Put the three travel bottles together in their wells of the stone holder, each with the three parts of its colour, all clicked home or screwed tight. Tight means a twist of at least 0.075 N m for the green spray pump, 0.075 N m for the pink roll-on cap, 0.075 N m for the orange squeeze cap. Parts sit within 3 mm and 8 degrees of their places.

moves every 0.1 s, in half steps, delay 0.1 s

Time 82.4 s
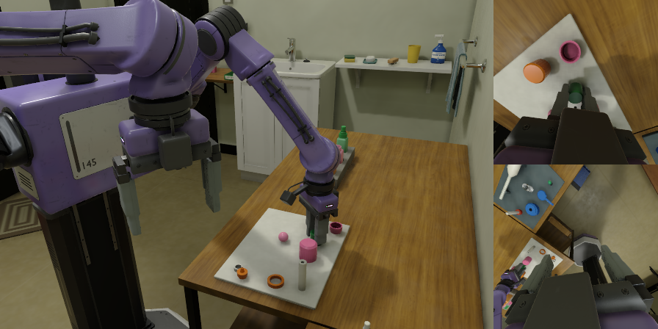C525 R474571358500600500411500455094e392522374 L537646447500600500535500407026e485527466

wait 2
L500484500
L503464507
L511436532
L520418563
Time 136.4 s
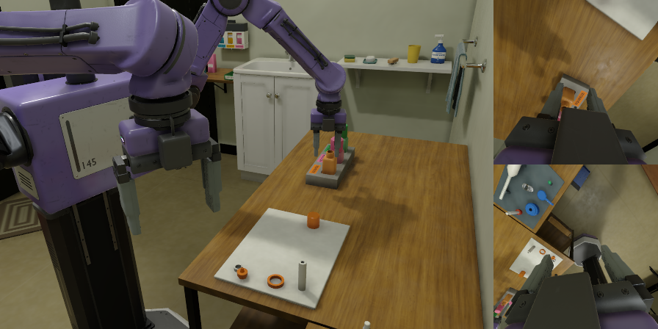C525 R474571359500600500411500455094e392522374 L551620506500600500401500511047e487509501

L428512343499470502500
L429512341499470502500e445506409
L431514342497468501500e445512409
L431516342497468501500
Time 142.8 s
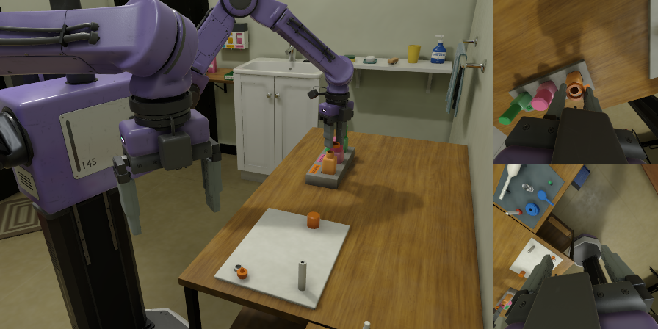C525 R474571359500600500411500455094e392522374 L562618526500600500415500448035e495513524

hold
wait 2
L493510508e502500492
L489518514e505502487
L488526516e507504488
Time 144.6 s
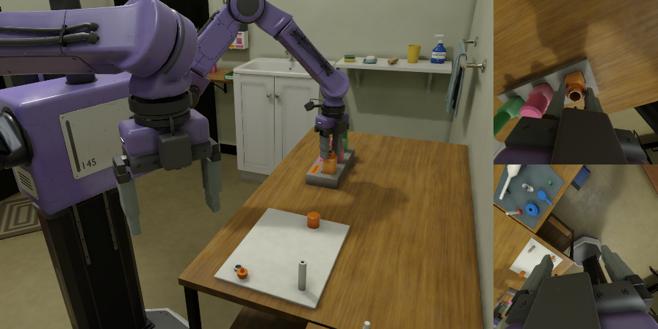C525 R474571358500600500411500455094e392522374 L560629529500600500415500447046e499517523

hold
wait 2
L500484500
L498468496
L488456481500502500500
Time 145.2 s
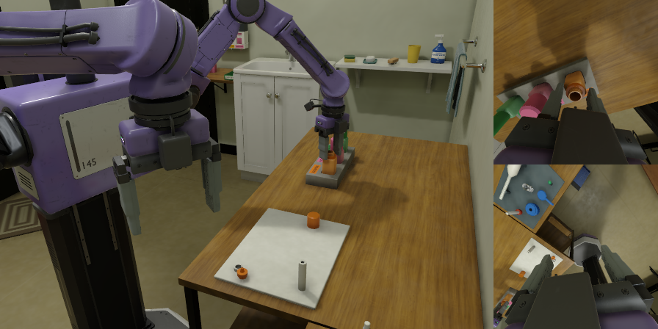C525 R474571358500600500411500455094e392522374 L560628529500600500415500447046e499517522

L474456459
L453462423
L434470393
L419478370500502500500
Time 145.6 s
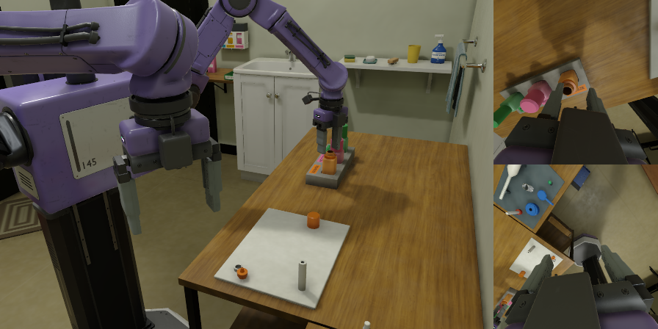C525 R474571359500600500411500455094e392522374 L557621523500600500415500448046e493512519

L412486359500502500489
L410492355
L410496355499502502500
L410500355
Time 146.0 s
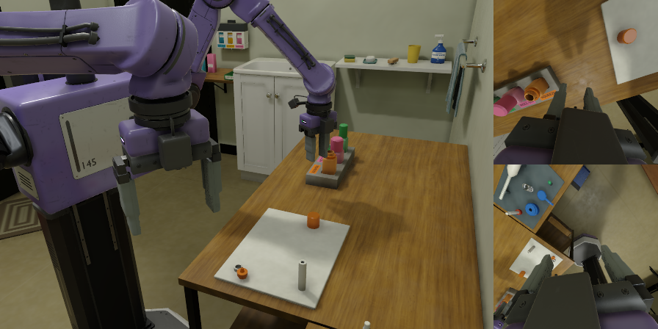C525 R474571358500600500411500455094e392522374 L544618501501600501414501448035e483505508

L408502354499504502500
L408506354
L408508354e446502430
L408512354e449508430
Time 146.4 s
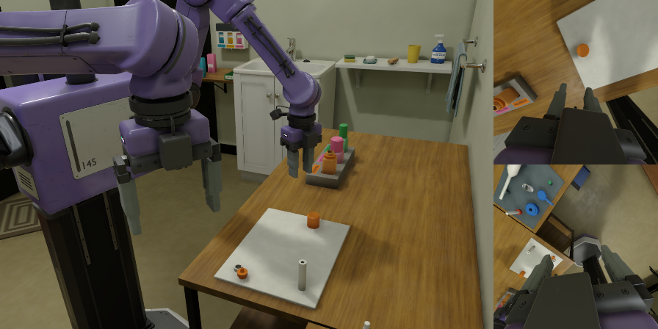C525 R474571358500600500411500455094e392522374 L529618477501600501414501450035e473503496

L408514354499502502500e452514429
L408520354e464518436
L409524352e486520450
L410530355496504502500e511522458
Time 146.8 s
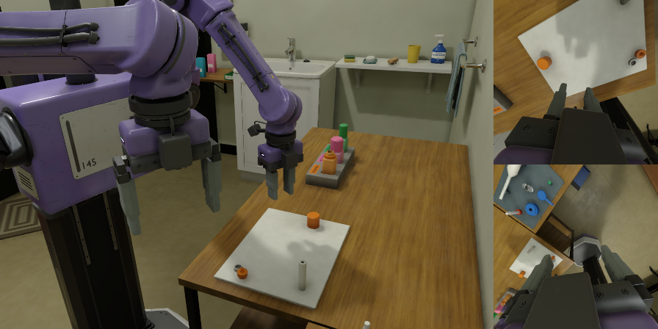C525 R474571358500600500411500455094e392522374 L513621450501600502413501450035e464506482

L411536356e529528459
L418548365e539538451
L427558377497502501500e540548445
L445560409e534548448
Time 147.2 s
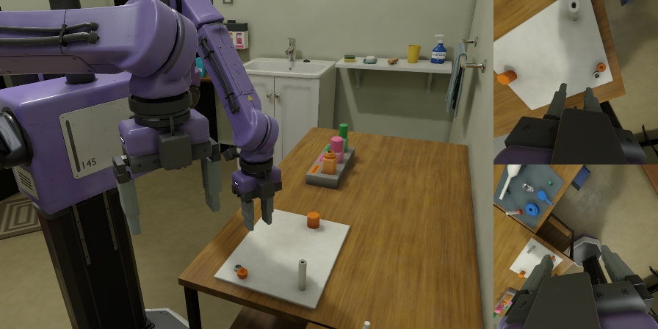C525 R474571359500600500411500455094e392522374 L499628428500600501412501452035e469512474

L465552442e528538461
L483534474e520524479
L494518490
hold
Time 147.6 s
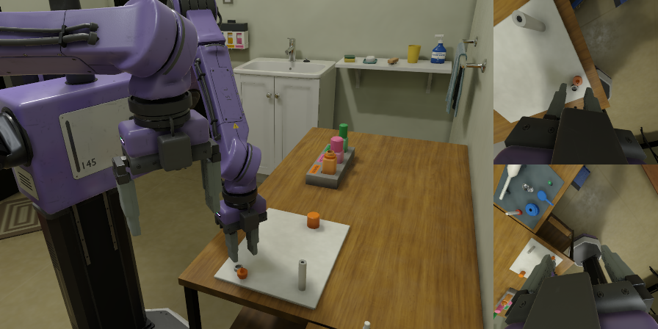C525 R474571358500600500411500455094e392522374 L493635419500600501412501452035e472517469

hold
hold
hold
hold
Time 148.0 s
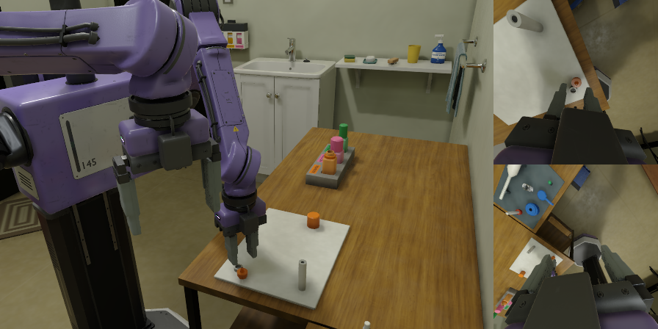C525 R474571358500600500411500455094e392522374 L493636418500600500412500452035e472517469

hold
L498514499
L496528500
L496544500
L497548501
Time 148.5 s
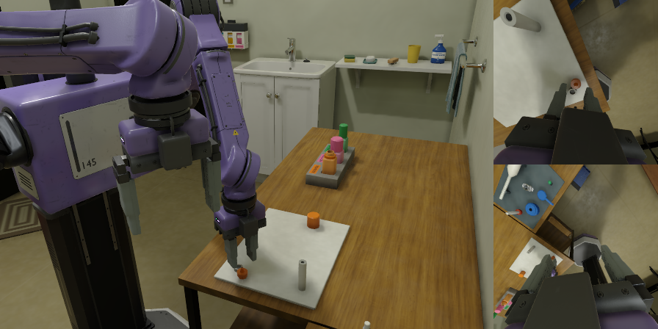C525 R474571358500600500411500455094e392522374 L492640418500600500412500452035e473519467

L500542500e521524485
L500532500e522520490
L500520500
hold
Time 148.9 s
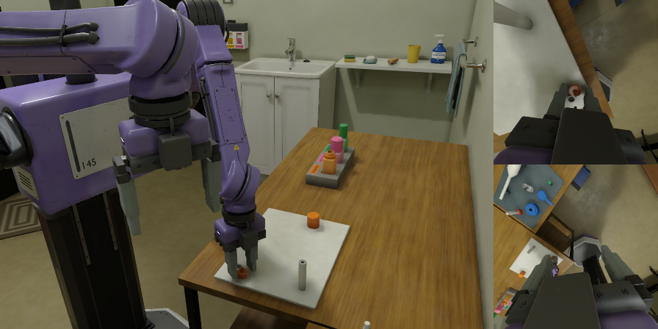C525 R474571358500600500411500455094e392522374 L492645418500600500412500452035e475522465

hold
hold
L500500500500500500465
hold
hold
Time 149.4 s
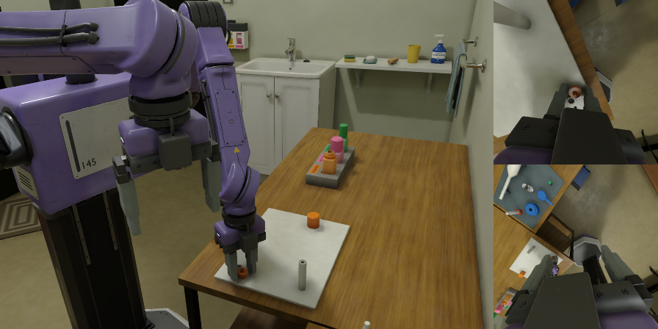C525 R474571358500600500411500455094e392522374 L492646418500600500412500452023e476523464

hold
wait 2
L502482504
L507464511
L526444541
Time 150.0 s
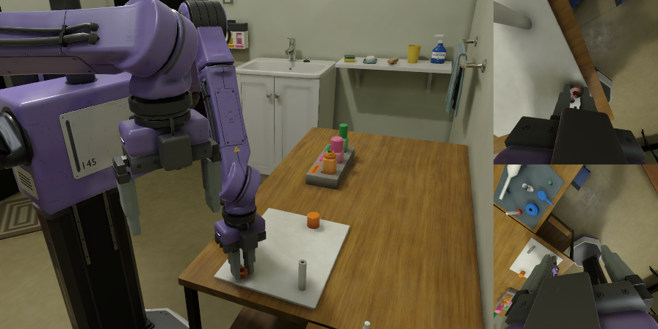C525 R474571358500600500411500455094e392522374 L493644419500600500412500452022e476521466

L547436577
L570436609
L581442630
L588450641
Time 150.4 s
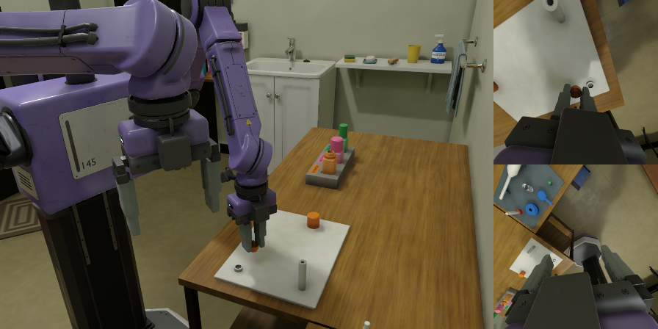C525 R474571358500600500411500455094e392522374 L502634433500600500412500452022e480513480

L589458644
L590462645
L592466646
L591468648
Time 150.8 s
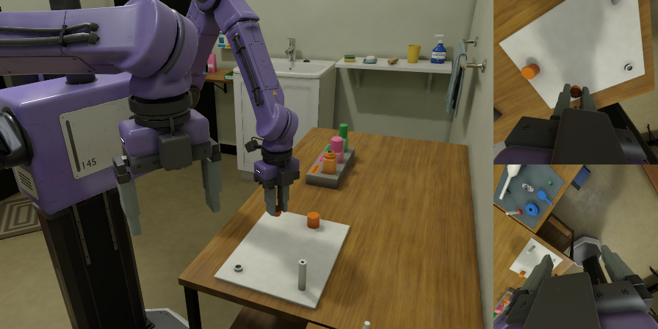C525 R474571358500600500411500455094e392522374 L517627457500600499412499452022e484507500

L593472649
L593472649
L593474649
L595476650
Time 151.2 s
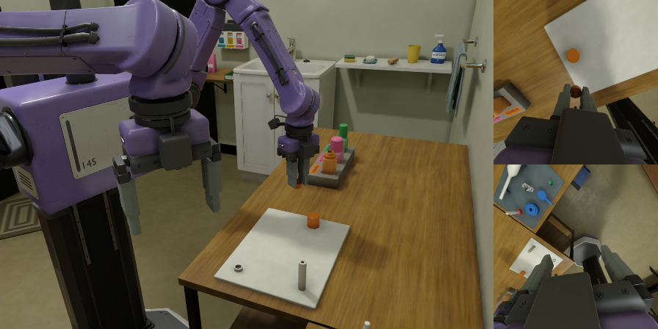C525 R474571358500600500411500455094e392522374 L532622481499600499412499452022e486507518

L595478650e505510559
L596480651e506508525
L595480650e511506497
L592480646e522510483
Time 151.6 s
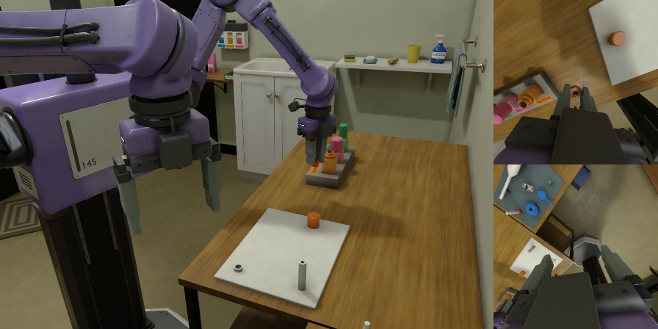C525 R474571359500600500411500455094e392522374 L547619505499600499412499452022e488509525

L588482637e530516476
L571488612e533518476
L552492580e528516480
L531496546e518510485
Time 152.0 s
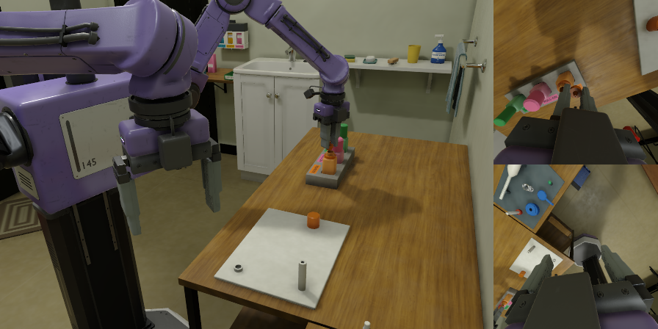C525 R474571359500600500411500455094e392522374 L559617523499600499412499452022e491511523

Le508506491
hold
hold
hold
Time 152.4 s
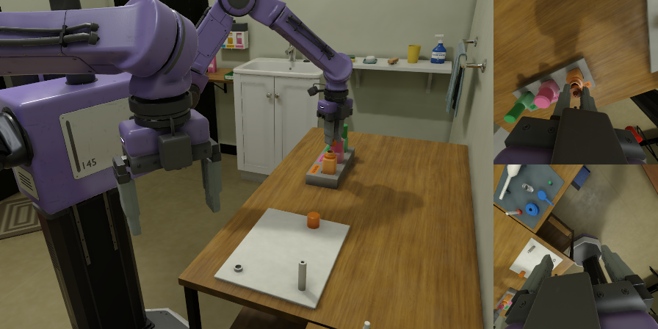C525 R474571358500600500411500455094e392522374 L561616527500600500412500453022e494512521

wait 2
L497510505
L494520510
L493528512
L494528510
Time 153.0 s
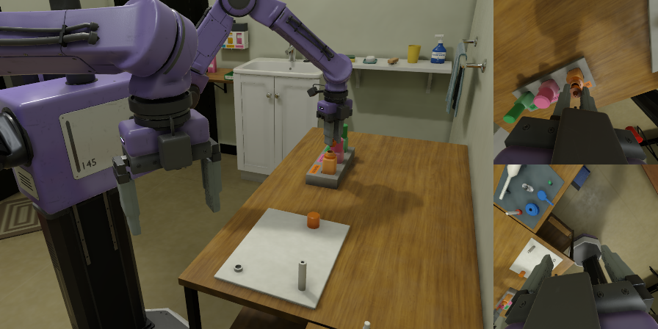C525 R474571358500600500411500455094e392522374 L561618528500600500412500452022e494513522

L497526505
L499526502
L500526500
L500528500
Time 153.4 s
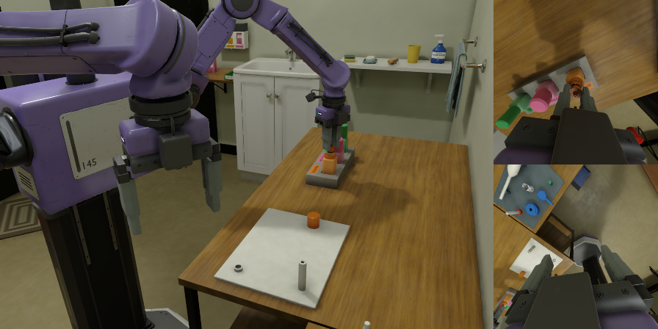C525 R474571359500600500411500455094e392522374 L560622529500600500412500452022e496514522

L498532499
L500534500
L500532500
hold
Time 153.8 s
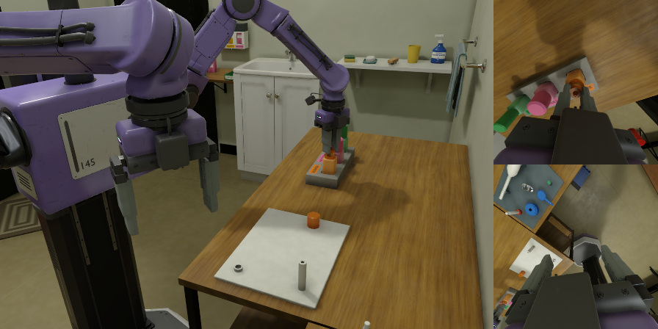C525 R473571358500600500411500455094e392522374 L560624529501600501412501453022e497515522

hold
hold
L499518502
L499508502
L499498502
